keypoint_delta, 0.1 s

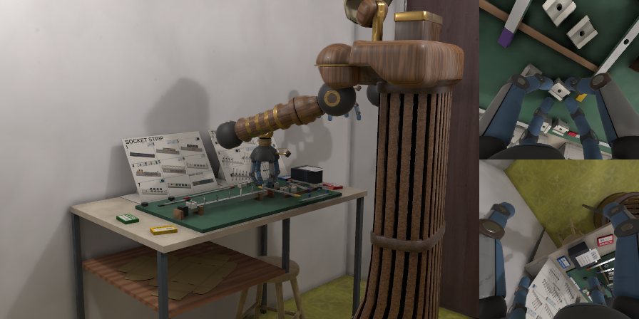R 516 255 2757, 0 100 0, -54 0 -84, 195, tips 0 -110 179, 109 0 179, 0 109 179, -109 0 179. L 115 531 2389, 0 100 0, 44 0 -90, 39, tips 0 29 179, 29 0 179, 0 -29 179, -29 0 179. Base. Camera 573, 0 17 98, 100 0 0

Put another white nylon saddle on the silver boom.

R500500500500500500500500500 L497503500493501517508501486t500490500i490500500m500510500r510500500 B500500500
